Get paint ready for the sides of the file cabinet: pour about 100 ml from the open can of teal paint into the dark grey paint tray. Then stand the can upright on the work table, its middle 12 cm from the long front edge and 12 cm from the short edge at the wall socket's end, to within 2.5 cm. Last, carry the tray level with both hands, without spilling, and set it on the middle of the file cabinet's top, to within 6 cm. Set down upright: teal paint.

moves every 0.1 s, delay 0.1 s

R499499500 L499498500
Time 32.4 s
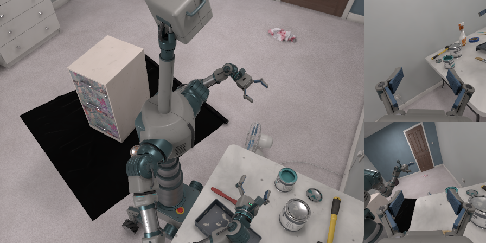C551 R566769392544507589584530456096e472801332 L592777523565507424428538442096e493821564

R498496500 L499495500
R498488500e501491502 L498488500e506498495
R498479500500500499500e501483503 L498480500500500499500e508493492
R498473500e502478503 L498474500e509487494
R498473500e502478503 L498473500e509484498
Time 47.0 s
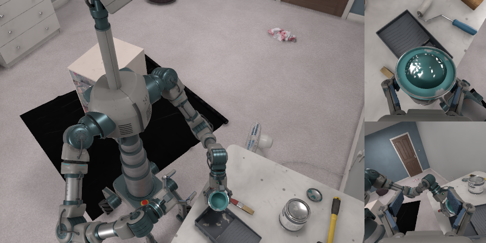C551 R497751385567507574569530434096e391784355 L534818397502584445400500497086e517812495

hold
hold
hold
hold
hold
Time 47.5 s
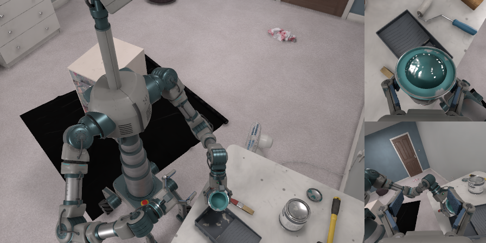C551 R497751385567507574569530434096e391784355 L534818397502584445400500497086e517812495

hold
hold
hold
hold
hold
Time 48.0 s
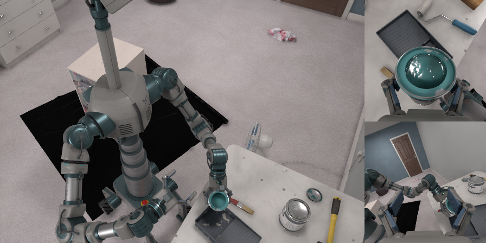C551 R497751385567507574569530434096e391784355 L534818397502584445400500497086e517812495

hold
hold
L499497502502500500500
L499497503505500500500e511491495
L500498503510500500500e519484491
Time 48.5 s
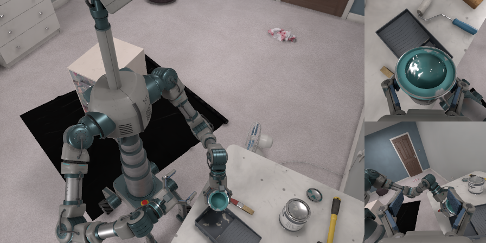C551 R497751385567507574569530434096e391784355 L534818397502585448400500496086e519811494

L501499504513501500500e522479487
L501499504515501500500e521477484
L500499503515500500500e519477483
L500499502513500500500e517478484
L500498502511500500500e515480487
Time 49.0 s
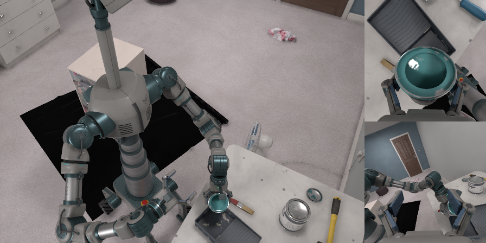C551 R497751385567507574569530434096e390784355 L534819398501595469400500497086e528802488

L500497502508500500500e511484491
L500498502504500500500e508489495
L500498502502500501500e506492498
L500497502502500501500e506492498
L500497502502500500500e505492497
